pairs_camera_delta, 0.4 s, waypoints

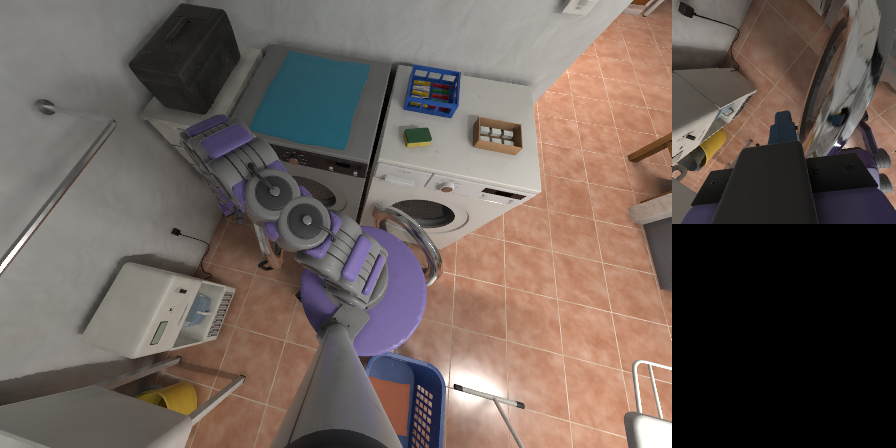R -417 -40 961, -22 35 91, 78 -49 38, 0. Camera 1557, 0 -36 -93

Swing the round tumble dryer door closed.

position x=+24 y=+91 z=+22 rotation rx=-2.2 ry=+6.9 rz=-9.3
